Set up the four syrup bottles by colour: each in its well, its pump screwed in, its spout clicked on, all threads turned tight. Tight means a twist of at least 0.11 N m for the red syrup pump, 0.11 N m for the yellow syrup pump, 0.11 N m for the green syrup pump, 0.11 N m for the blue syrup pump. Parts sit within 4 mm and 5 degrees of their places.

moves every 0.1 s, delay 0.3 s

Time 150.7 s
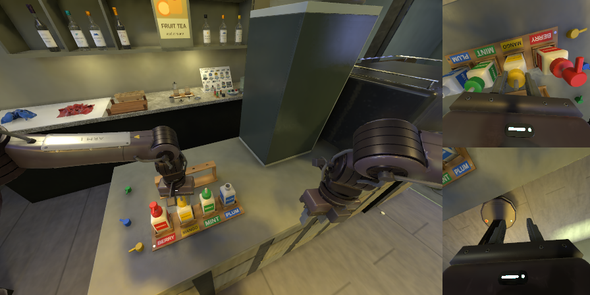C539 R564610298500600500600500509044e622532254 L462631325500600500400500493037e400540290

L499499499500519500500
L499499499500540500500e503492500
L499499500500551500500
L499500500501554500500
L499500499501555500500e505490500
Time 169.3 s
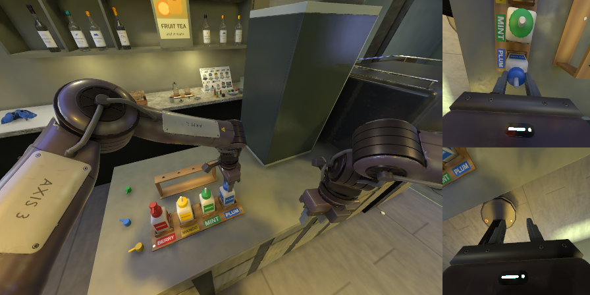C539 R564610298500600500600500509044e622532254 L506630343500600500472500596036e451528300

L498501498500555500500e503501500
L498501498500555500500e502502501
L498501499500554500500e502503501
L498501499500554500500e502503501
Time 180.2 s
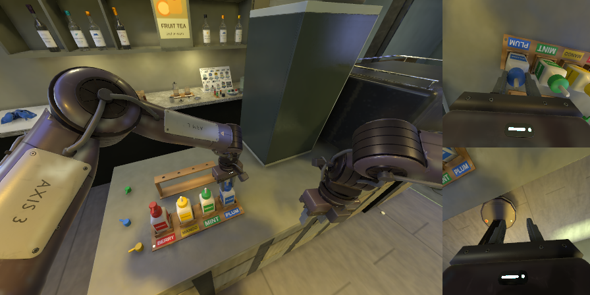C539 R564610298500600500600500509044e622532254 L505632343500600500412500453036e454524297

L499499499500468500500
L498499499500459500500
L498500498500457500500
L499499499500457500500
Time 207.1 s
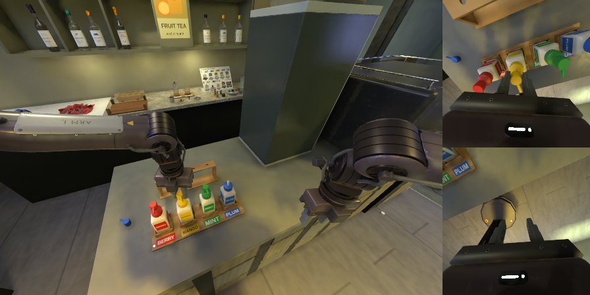C539 R565610298500600500600500509044e622532254 L462620325500600499600500497024e403527287

L499502499
L499506499
L499509498
L500510498
L498513498500500500500
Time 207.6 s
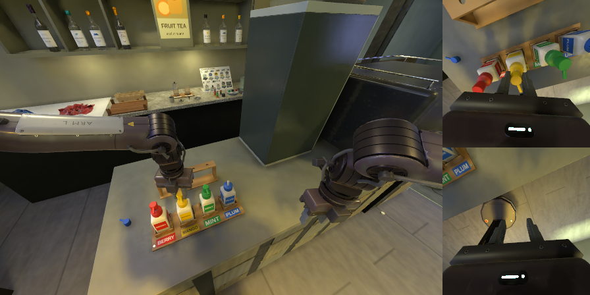C539 R565610298500600500600500509044e622532254 L462621325500600500600500497024e403527287

L497516498
L497516498
hold
L497509498
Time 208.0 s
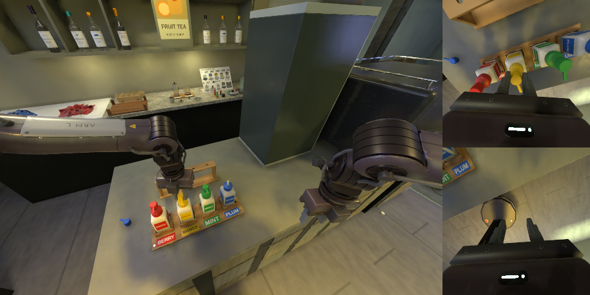C539 R564610299500600500600500509044e622532255 L462623327500600501600500497024e403528289

L497502497
L497499497
L498497497
L498497497
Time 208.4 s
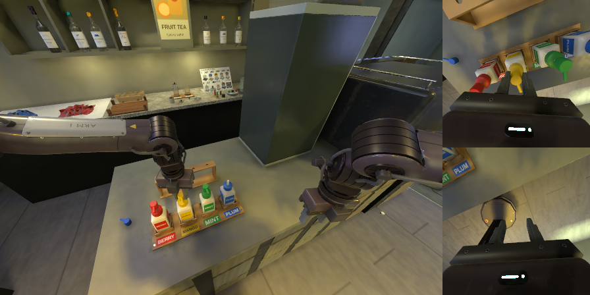C539 R564610299500600500600500509044e622532256 L462623327500600501600500497025e403528289

hold
hold
hold
hold
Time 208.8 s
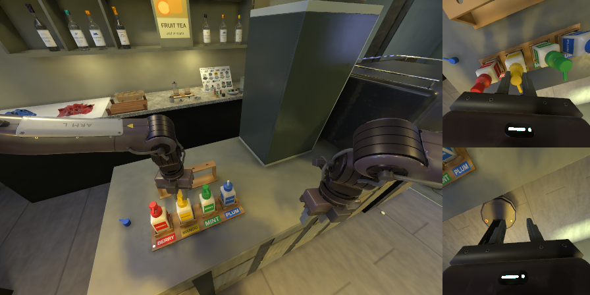C539 R565609298500600500600500509044e622532253 L462622325501600500600499497024e402528287

L499501499
L499502498500501501520
hold
hold
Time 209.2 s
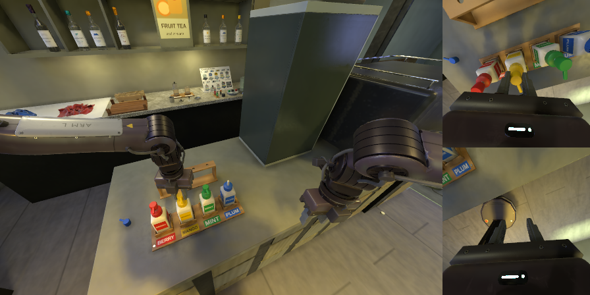C539 R565610298500600500600500509044e622532254 L462622325501600500600499497024e402528287

L498500499
hold
hold
L500498499
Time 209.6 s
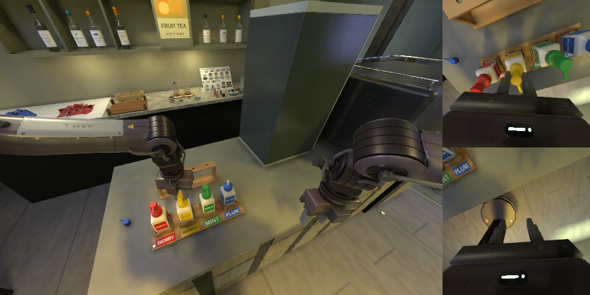C539 R564610298500600500600500509044e622532254 L462623325500600500600500497030e402528287

L500489499
L499478499500501500504e501488495
L495466498500507500500e499481489
L490460497500513500500e499473482
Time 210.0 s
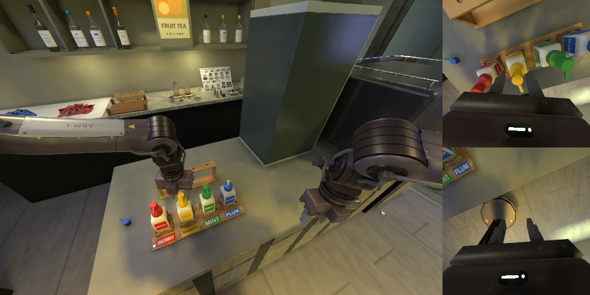C539 R565610298500600500600500509044e622532254 L462623325500600500600500496044e403528287

L479469496500516500500e492478478
L466483495500517500500e483491478
L454493495499517500500e475501477
L448498495500516500500e473506475
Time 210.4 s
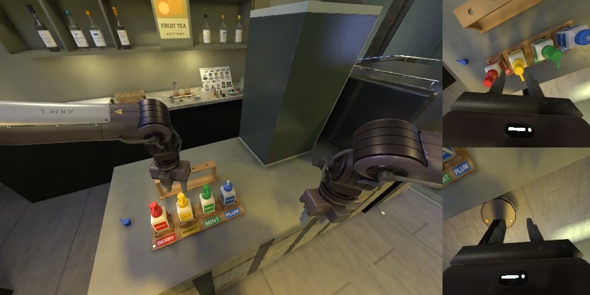C539 R565610298500600500600500509044e622532254 L460609325500600500599500486044e402520282

L446500494500517500500e473509473
L446500493500518500500e476510474
L447500493500517500500e478511475
L448500493499517500500e483511479
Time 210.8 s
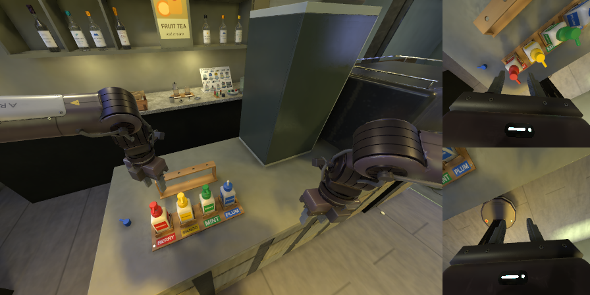C539 R565610298500600500600500509044e622532254 L442605324500600500592500462048e391519270

L453500492490516496500e495504493
L460501492484515493500e509493510
L471510495489514494500e507497512
L478521497498515496500e496510504
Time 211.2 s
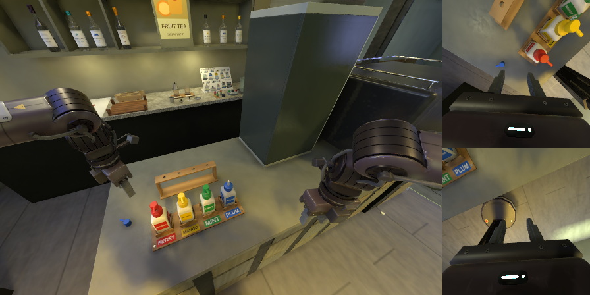C539 R565610298500600500600500509044e623532254 L418605321501600499579499439048e381524258

L483536498509517502500e483524488
L488547500518518507500e477535479
L494551500514518505500e483537489
L497551500506518501500e492531502
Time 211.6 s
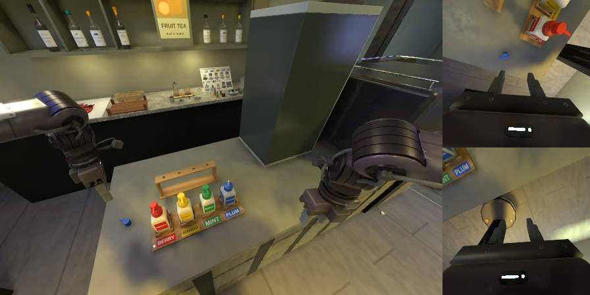C539 R565610298500600500600500509044e622532254 L404610319508598483562482424048e381525259

L499551501502518500500e497525508
L500548501501516501500e499523510
L500537499500513501500e500519509
L500526497500509500500e501513507
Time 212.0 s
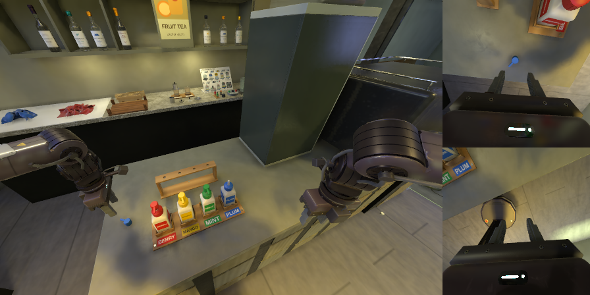C539 R565610299500600500600500509044e623532255 L401632320500600499539499408048e374540256

L500515497501505499500e501508504
L501507499501503500500e500505502
L501502499
hold
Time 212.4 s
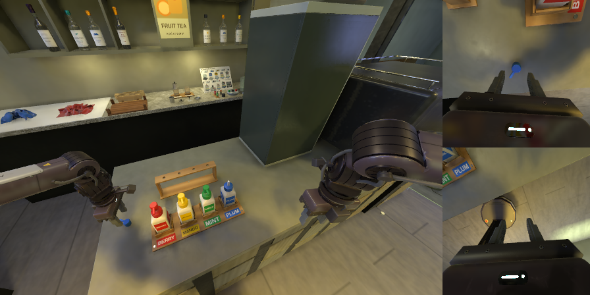C539 R565610298500600500600500509044e623532254 L400650319500600499520499402048e374548258

hold
hold
L500499499
hold
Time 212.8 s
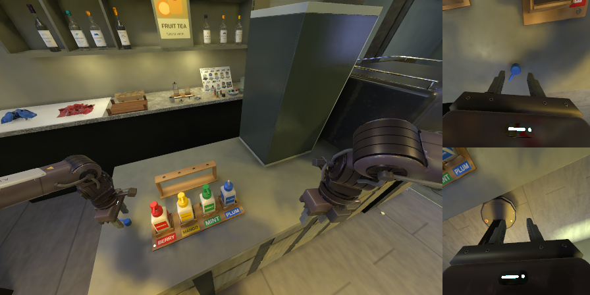C539 R565610299500600500600500509044e623532254 L400652320500600500517500401048e373550258

L500503499500499500500
L501509500500497500500e502506506
L501514500500497500500e501510505
L501518499500498500500e502512507
L501516499e502509506
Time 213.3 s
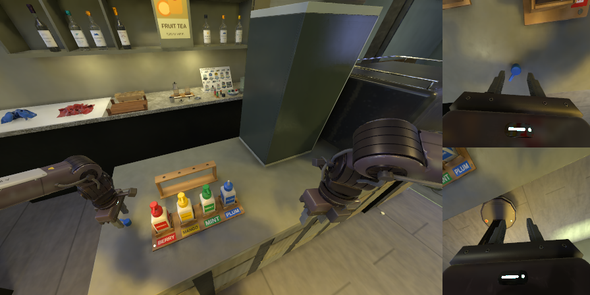C539 R565610298500600500600500509044e623532254 L400653320500600500518500402048e374550259

L501512499
L500506499
hold
hold
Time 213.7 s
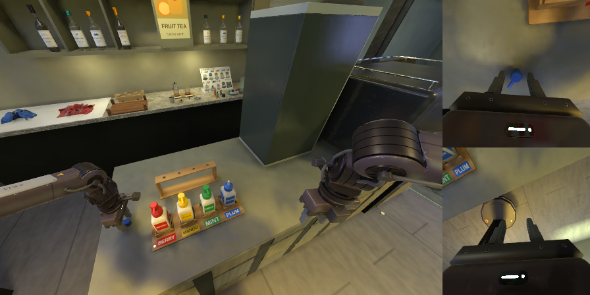C539 R565610298500600500600500509044e623532254 L401660320500600500521500402048e374554260

L501499499500499500465
hold
hold
hold
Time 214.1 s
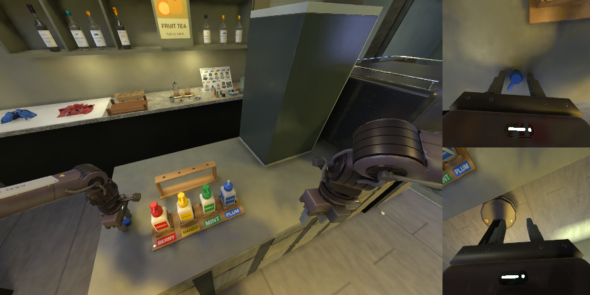C539 R565610298500600500600500509044e623532254 L400661320500600500521500402048e374555261

hold
hold
hold
hold
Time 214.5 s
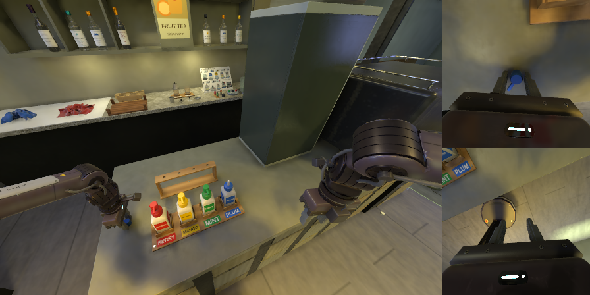C539 R565610298500600500600500509044e623532254 L401661320500600500522500402029e374555261

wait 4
L501499499
hold
hold
hold
L501489499500499500500
L501477500500495500500
L503465500500488500500
L507456500500481500500
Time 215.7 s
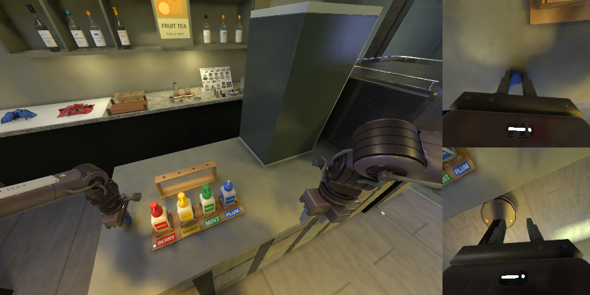C539 R565610298500600500600500509044e623532254 L401661320500600500522500402024e374555261

L514452502500476500500
L520452503500473500500
L527456505500472500500e509479515
L534460507499471500500e513470521
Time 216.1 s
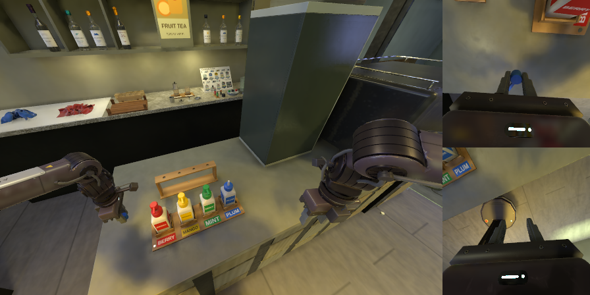C539 R565610298500600500600500509044e623532254 L402647320500600500538500408024e373552257

L540466508499471500500e518467525
L544472508500471500500e522467526
L546477509500472500500e525472527
L548482509500473500500e528475528
